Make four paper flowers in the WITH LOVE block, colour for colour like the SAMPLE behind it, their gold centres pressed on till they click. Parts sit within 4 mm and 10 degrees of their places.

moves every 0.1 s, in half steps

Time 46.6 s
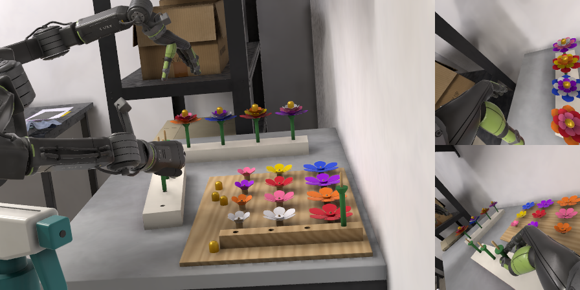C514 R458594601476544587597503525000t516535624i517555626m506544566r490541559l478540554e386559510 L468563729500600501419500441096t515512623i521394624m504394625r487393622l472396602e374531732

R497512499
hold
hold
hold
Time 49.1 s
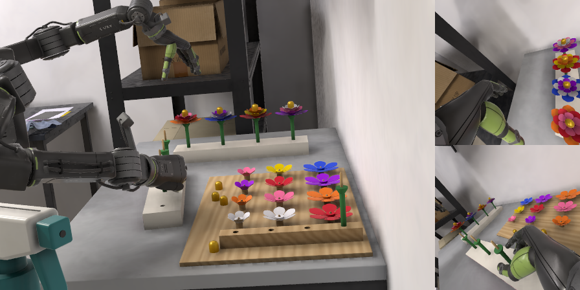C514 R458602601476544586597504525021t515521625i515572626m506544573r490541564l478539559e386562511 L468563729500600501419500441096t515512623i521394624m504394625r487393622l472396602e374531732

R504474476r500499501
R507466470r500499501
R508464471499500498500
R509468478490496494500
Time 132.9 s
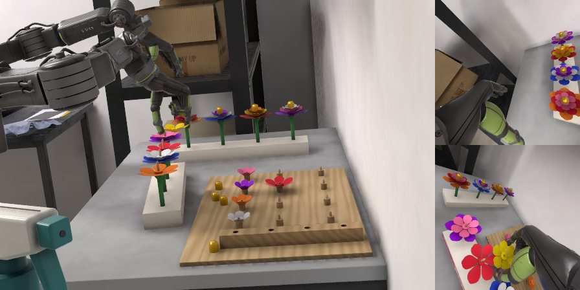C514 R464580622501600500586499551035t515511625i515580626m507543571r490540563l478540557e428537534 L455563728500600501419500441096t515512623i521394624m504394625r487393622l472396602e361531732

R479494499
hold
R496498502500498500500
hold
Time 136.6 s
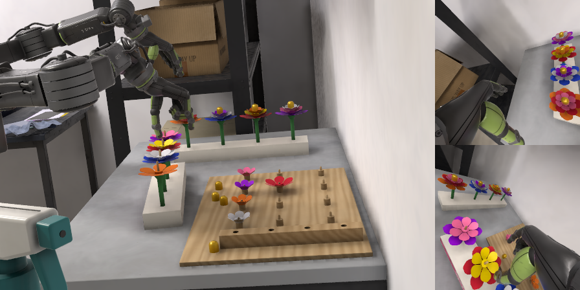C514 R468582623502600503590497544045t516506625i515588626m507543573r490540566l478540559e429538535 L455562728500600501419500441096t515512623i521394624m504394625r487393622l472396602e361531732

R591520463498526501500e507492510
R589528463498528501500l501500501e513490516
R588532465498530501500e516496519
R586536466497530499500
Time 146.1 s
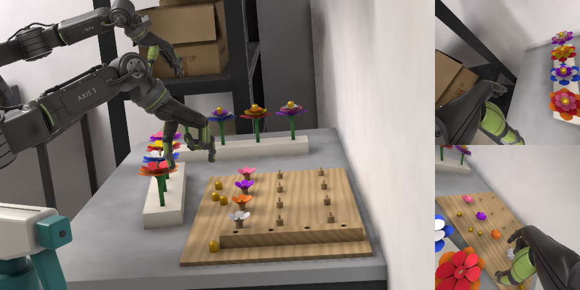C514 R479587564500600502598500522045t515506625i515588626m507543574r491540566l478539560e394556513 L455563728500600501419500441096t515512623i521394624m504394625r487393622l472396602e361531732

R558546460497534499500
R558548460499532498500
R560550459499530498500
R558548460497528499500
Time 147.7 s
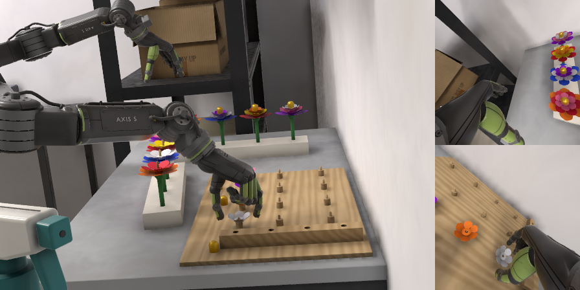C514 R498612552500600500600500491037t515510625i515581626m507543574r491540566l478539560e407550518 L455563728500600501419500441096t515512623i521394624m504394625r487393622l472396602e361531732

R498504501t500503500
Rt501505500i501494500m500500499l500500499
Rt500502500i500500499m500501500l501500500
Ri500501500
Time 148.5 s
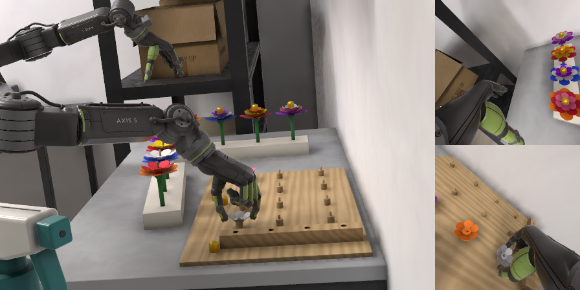C514 R498613552500600500600500491026t515518625i515574625m507544574r491540566l479539560e407550518 L455563728500600501419500441096t515512623i521394624m504394625r487393622l472396602e361531732

Rt500500499i500499500
Rt500500499l500501499
R498496501m500500499r499500499
R498490501t500502500i500498500
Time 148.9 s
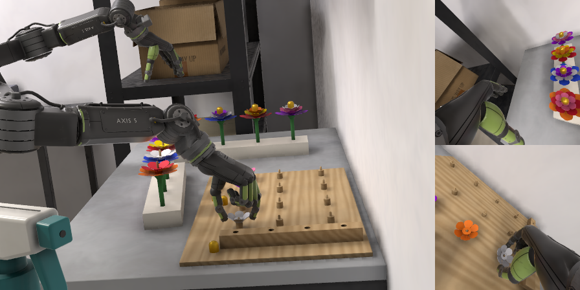C514 R498613552500600500600500491026t515518624i515574625m507544574r490540565l479539559e407550518 L455563728500600501419500441096t515512623i521394624m504394625r487393622l472396602e361531732

R498482501
R497476499m500500499
R496470502
R491460513
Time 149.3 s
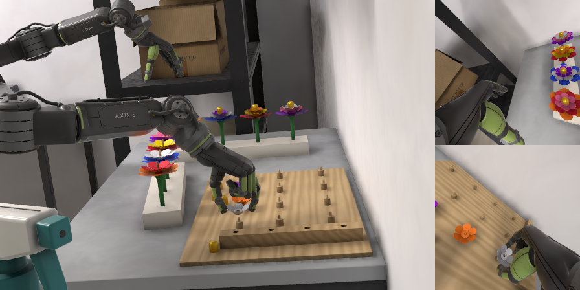C514 R498607552500600500600500491026t515518624i515573626m507544573r490540565l479540559e406550517 L455563728500600501419500441096t515512623i521394624m504394625r487393622l472396602e361531732

R486452530
R475450557l500500499
R464452585500498500500r500501499
R459452597500496500500
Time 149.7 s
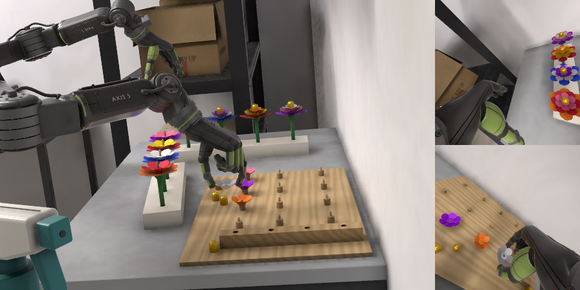C514 R492597566500600500600500492026t515518624i515573626m507544572r490540564l479540558e407549518 L455563728500600501419500441096t515512623i521394624m504394625r487393622l472396602e361531732

R459454597500496500500
R461454596500496500500
R459456597500496500500
R460456598501496502500
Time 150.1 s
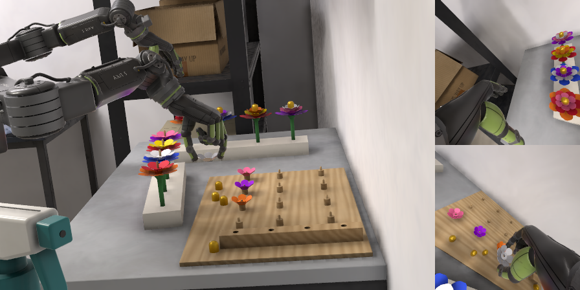C514 R484588587501600500600499494026t515518624i515573626m507544572r490541564l479540558e415545522 L455563728500600501419500441096t515512623i521394624m504394625r487393622l472396602e361531732

R458460599501496502500
R457466602500496500500
R457476602500496500500e555456557
R457484602500494500500
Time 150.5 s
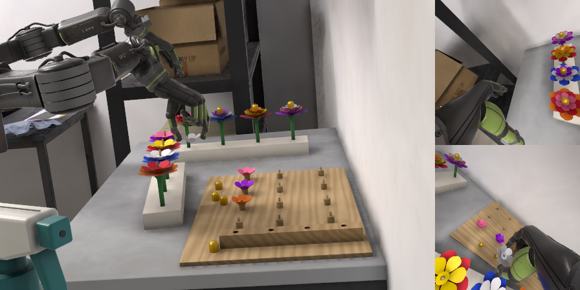C514 R475582609501600500600499497026t515518624i515573626m507544572r490541564l479540558e427538533 L455563728500600501419500441096t515512623i521394624m504394625r487393622l472396602e361531732

R457486602
R454492606501496502500
R454490606501496502500
R455492603501496502500e542458598
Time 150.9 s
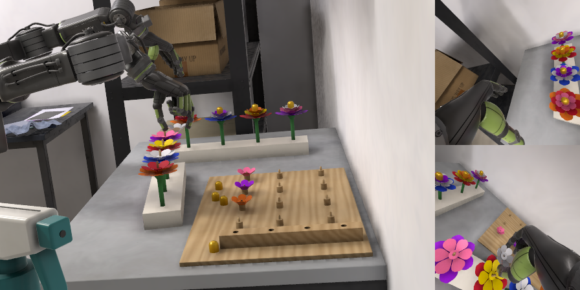C514 R465581631500600499600500500026t515518624i515573626m507544572r490541564l479540558e439529551 L455563728500600501419500441096t515512623i521394624m504394625r487393622l472396602e361531732

R456492600502496499500
R464492580502496499500
R472496556
R486496530
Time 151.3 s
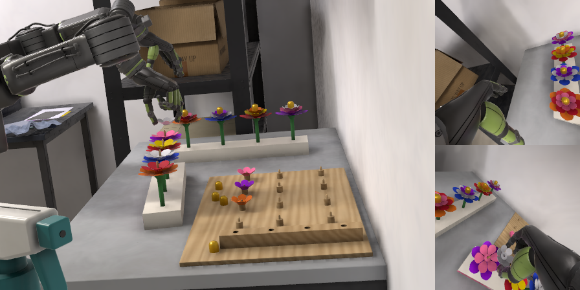C514 R459580647500600500600500502026t515518624i515573626m507544572r490541564l479540558e444523569 L455563729500600501419500441096t515512623i521394624m504394625r487393622l472396602e361531732

hold
hold
hold
R490504516501500497500
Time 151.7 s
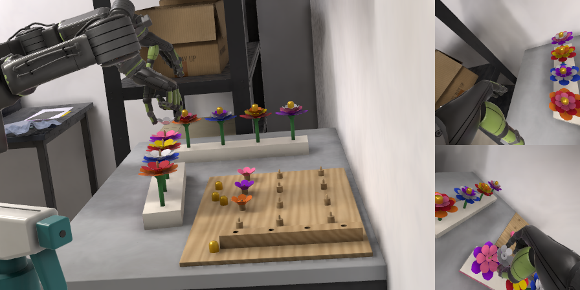C514 R459580647500600500600500502026t515518624i515573626m507544572r490541564l479540558e445523570 L455562728500600501419500441096t515512623i521394624m504394625r487393622l472396602e361531732

R482510531502500495500
R485514528500498496500
R493516513
R496514502
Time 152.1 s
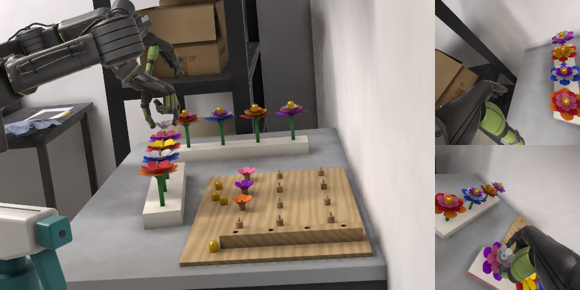C514 R457584652502600500600498503026t515518624i515573626m507544572r490541564l479540558e446524576 L455563729500600500419500441096t515512623i521394624m504394625r487393622l472396602e361531732

R497512499
R497514499
R497514499
R496508500
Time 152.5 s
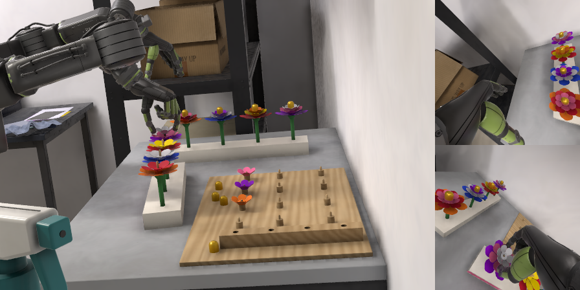C514 R457587651502600500600498503026t515518624i515573626m507544572r490541564l479540558e446526576 L455563728500600501419500441096t515512623i521394624m504394625r487393622l472396602e361531732

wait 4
Rt500501500i500499500
R498496501t501500500i500499500
Rt500498500i500502500
Rt500495500i500505500
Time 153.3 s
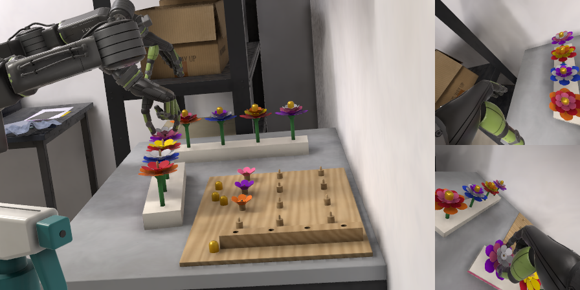C514 R457587651502600500600498503027t515517624i515574626m507544572r490541564l479540558e446526576 L455563728500600501419500441096t515512623i521394624m504394625r487393622l472396602e361531732

Rt500494500i500507500
Rt500497500m500500501r500500501l500500501
hold
Rm500500501r500500502l500500501
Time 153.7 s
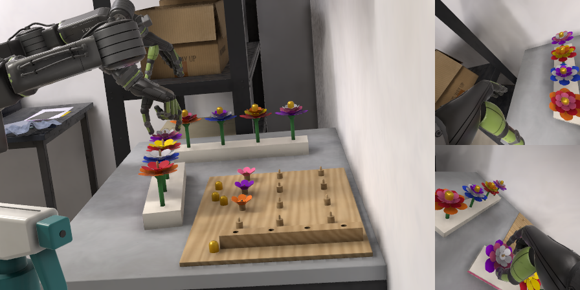C514 R457587651502600501600498503035t515513624i515581626m507544573r490541565l478540558e446526576 L455563728500600501419500441096t515512623i521394624m504394625r487393622l472396602e361531732

R497496499
R497492499m500500501l501499501
R498486501
R498478501e496486502
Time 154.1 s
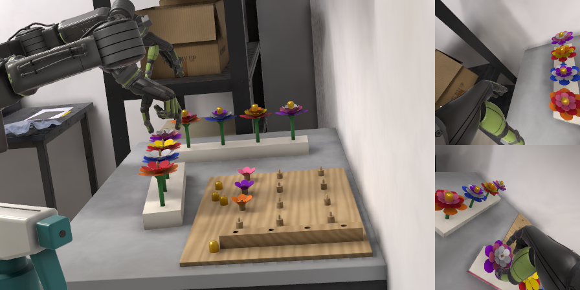C514 R457586651502600501600498503035t515513624i515581626m507544574r490541566l479539560e446525576 L455563728500600501419500441096t515512623i521394624m504394625r487393622l472396602e361531732

R501472497
R504466491
R522472473500502500500
R546492448500504500500
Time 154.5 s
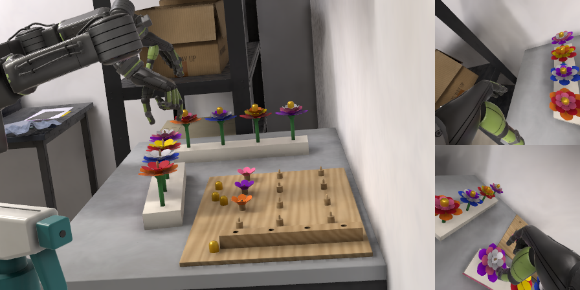C514 R459580649502600500600498503035t515513624i515581626m507544574r490541566l479539560e445523572 L455563729500600500419500441096t515512623i521394624m504394625r487393622l472396602e361531732

R563506433500506500500
R568510426500506500500e482520428
R566514427500506500500e479516436
R565516429500506500500
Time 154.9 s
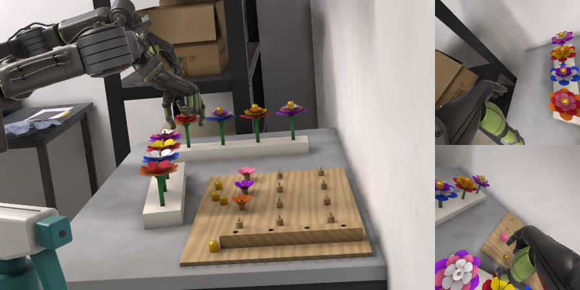C514 R474582634502600501600498498035t515513624i515581626m507544574r490541566l479539560e441527557 L455562728500600501419500441096t515512623i521394624m504394625r487393622l472396602e361531732

R563526433498506501500
R561540434498506501500
R560548437500506500500
R558548437500506500500
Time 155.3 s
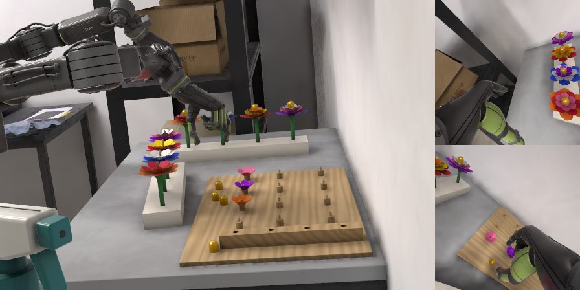C514 R488591619500600500600500494035t515513624i515581626m507544574r490541566l479539560e438534548 L455563728500600501419500441096t515512623i521394624m504394625r487393622l472396602e361531732

R556548437
R555546439499504498500e492516484
R547540447e496510493
R536530460500502500500e499506498
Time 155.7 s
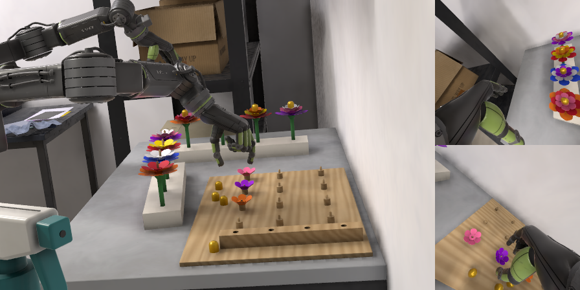C514 R501601607500600500600500491035t515513624i515581626m507544574r490541566l479539560e436537544 L455562728500600501419500441096t515512623i521394624m504394625r487393622l472396602e361530732

R521518474500502500500
hold
hold
hold
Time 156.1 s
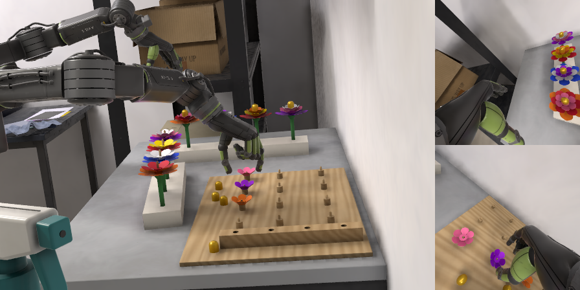C514 R504604603500600500600500490035t515513624i515581626m507544574r490541566l479539560e436538543 L455563728500600501419500441096t515512623i521394624m504394625r487393622l472396602e361531732

hold
R497514499
R496528500
R496532500
